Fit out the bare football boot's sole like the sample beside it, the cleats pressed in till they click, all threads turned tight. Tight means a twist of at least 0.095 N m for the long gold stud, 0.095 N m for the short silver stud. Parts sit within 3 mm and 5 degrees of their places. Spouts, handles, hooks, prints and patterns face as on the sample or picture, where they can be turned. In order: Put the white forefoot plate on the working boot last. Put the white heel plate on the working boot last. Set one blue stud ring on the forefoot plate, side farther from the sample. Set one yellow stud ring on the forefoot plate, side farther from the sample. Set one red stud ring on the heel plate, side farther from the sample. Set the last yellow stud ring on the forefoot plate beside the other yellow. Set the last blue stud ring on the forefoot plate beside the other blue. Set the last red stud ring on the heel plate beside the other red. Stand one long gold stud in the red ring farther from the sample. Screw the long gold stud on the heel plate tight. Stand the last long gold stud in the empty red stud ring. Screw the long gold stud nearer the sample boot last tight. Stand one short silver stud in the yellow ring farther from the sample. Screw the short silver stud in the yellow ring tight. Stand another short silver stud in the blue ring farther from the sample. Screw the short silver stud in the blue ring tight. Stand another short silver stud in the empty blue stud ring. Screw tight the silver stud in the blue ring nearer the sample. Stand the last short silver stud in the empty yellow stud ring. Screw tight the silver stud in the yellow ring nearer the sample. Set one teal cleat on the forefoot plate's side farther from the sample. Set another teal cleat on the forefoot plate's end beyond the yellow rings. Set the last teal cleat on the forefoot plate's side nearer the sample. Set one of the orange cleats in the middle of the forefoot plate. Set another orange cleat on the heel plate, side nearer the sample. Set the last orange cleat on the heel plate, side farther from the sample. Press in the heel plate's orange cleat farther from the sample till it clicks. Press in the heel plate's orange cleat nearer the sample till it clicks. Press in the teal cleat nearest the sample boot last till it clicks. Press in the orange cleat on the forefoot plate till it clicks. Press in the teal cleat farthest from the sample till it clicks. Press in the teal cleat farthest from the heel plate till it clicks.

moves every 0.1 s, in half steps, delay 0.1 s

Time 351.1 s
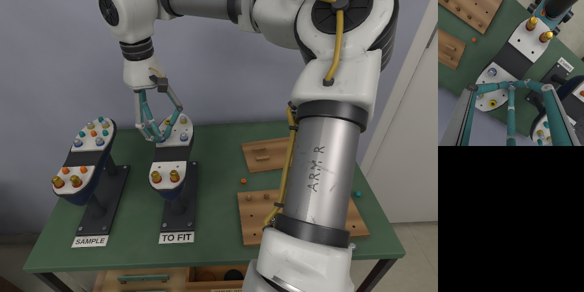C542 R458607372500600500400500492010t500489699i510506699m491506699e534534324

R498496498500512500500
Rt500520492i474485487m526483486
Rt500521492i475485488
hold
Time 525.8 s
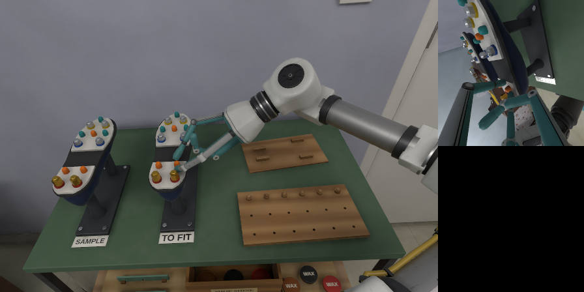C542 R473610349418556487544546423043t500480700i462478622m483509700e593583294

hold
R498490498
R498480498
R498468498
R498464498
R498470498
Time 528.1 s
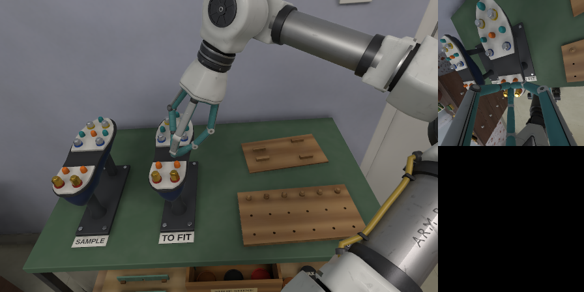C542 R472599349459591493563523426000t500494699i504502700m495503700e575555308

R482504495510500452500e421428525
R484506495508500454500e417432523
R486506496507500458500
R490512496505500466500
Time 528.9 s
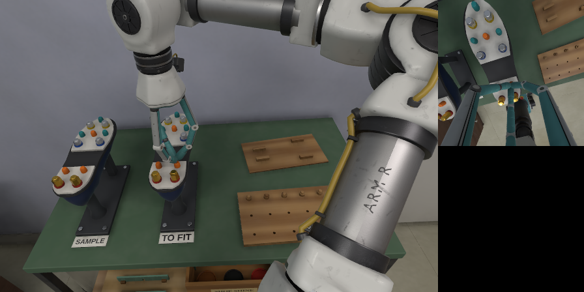C542 R470603349499600500569500427000t500494699i504502700m495502700e553537315

hold
hold
R496500498
R496506498
R496510498
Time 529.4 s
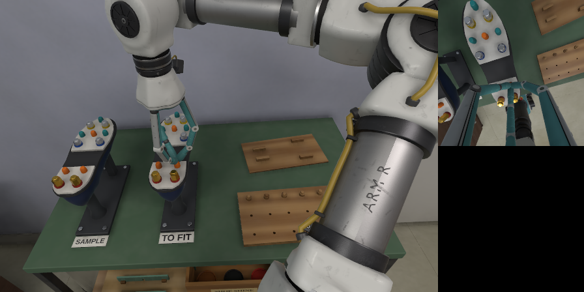C542 R471604349500600500569500427000t500494699i504502700m495502700e553537315

R498512498
R498516498
R498520500i493496497
R498522500
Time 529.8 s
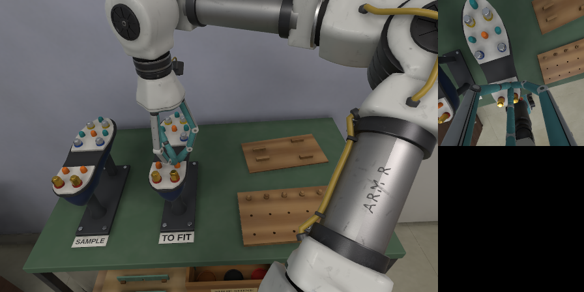C542 R470605349500600500569501427000t500493699i505502700m496502698e553537316

R498526502
R498530502
R498534502t500507497i488494495m508496498
R498500502m508496499
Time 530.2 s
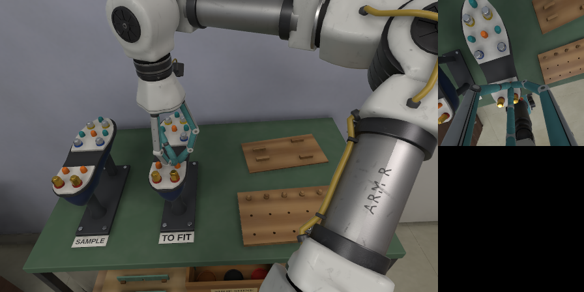C542 R470605349499600500569501427000t500494699i506502700m496501697e553538316

hold
Rt500507498
Rt500507498m510495498
Ri488493496
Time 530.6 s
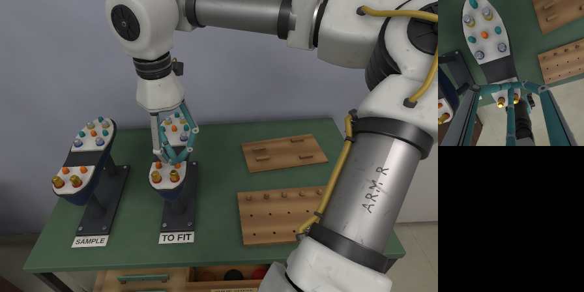C542 R470605349500600500569500427000t500494699i505503700m496502698e553538316

hold
hold
R484492497t500504499i492496497m506497499
R462478499
R444480498
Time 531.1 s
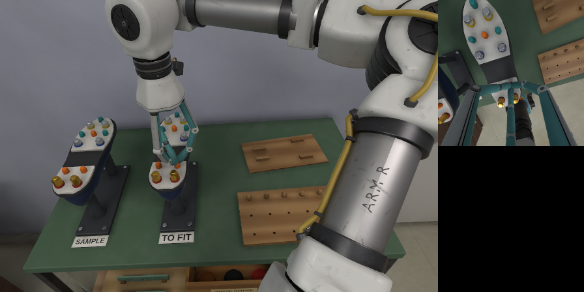C542 R470605349500600500569500427000t500494699i505503701m496502699e553538316

R434492496i491494496
R448504496
hold
hold
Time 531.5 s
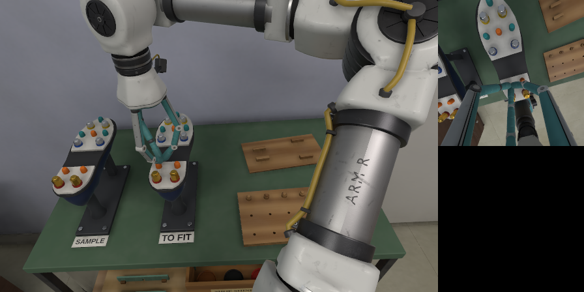C542 R462603349500600500569500427000t500494699i505503700m496502700e545535319

R496500498
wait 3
Rm506497498
hold
hold
R498500498t500503499
R498504496
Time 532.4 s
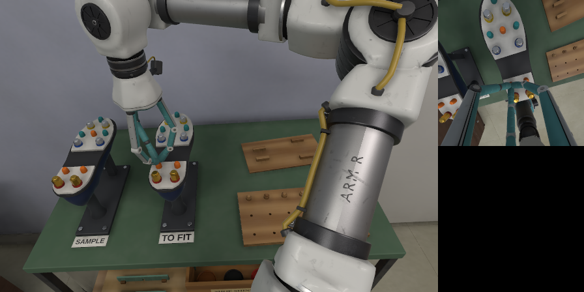C542 R460604349500600500569500427000t500494699i505503700m496503700e545536320

R498510498m505497498e504502500
R498512498i493496497
R500514498t500504498m505497498
R498518500
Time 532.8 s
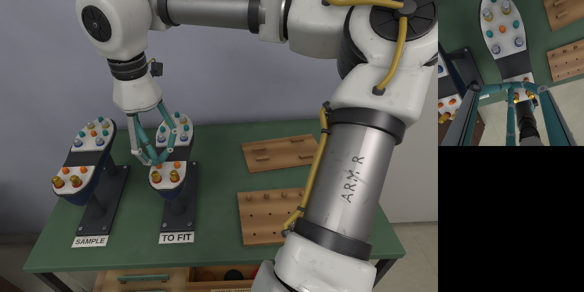C542 R460604349500600500569500427000t500493700i505502700m496502699e545535319

R500522500
R498526500
R498530502i492496497
R498532502t500507498i488494496m508496499
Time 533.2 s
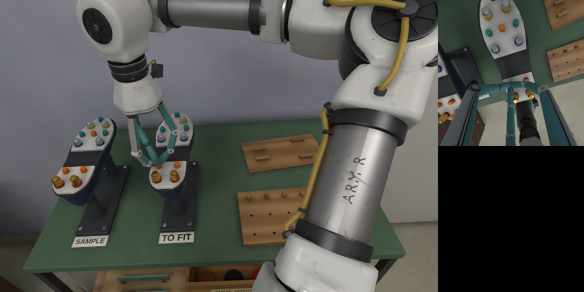C542 R460605348499600500569501427000t500493699i506502700m496501697e545535320

R498536502t500508498m508496499
R498500502
Ri487495496
Rm508496499
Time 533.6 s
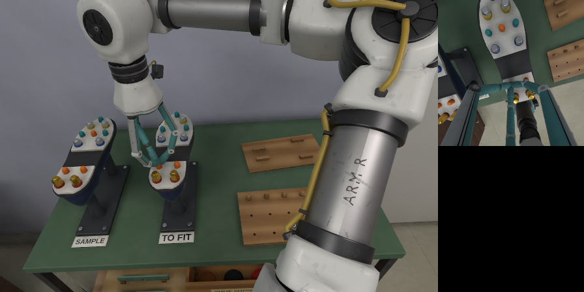C542 R460605348499600500569501427000t500493699i506502700m497501697e545536320

Rm509495498
hold
hold
R498482508
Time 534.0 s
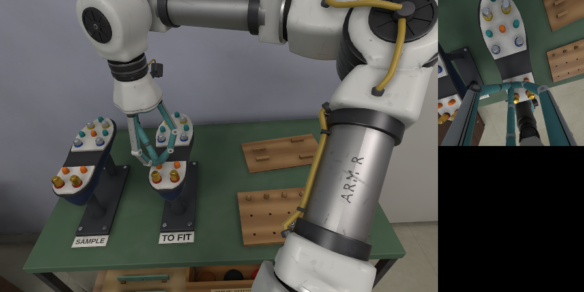C542 R460605349500600500569500427000t500494699i505502700m496502698e545536320

R497464522t500504499i492496497m506497499
R492460552i492496497
R489468582t500504498m505497498e465502521
R486484606
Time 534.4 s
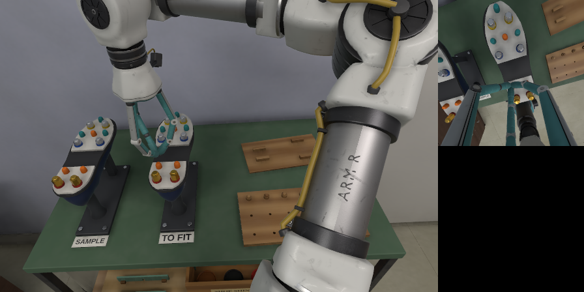C542 R460600353500600500569500427000t500494700i505502700m496502699e543535320

R486494618i492496497
R486500614
R488506604
R491518578
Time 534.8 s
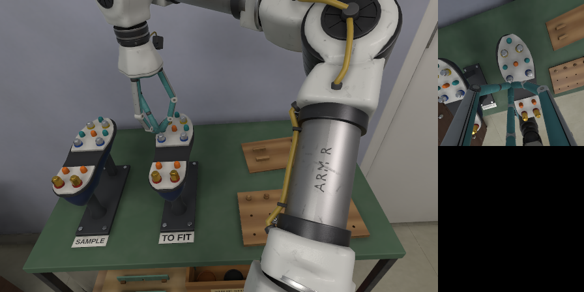C542 R458599372500600499569500427000t500493699i505502700m496502699e535537326

R494526552
R495524524i493496497
hold
hold
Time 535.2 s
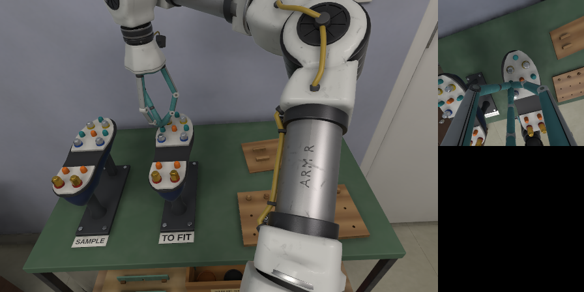C542 R457603380500600500569500427000t500493699i505502700m496502699e531541330

R498500498
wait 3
R498500496
R500502496
R500506496
